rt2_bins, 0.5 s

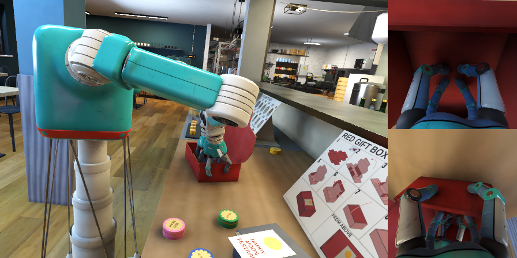R 441 -105 815, 24 25 -94, -68 73 2, 75, tips 0 -43 123, 45 0 123, 0 45 123, -35 0 123. L 456 37 771, 3 2 -100, 74 68 3, 25, tips 0 21 120, 17 0 119, 0 -17 119, -17 0 119. Base. Camera 87 -877 1180, 30 92 -26, 95 -29 10

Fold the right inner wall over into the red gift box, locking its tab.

0 125 125 111 89 114 124 119 128 128 128 128 128 128 128 124 128 135 128 128 128 128 128 128 128 128 178 128 128 128 128 128 128 128 128 128 128 128 128 128 128 128
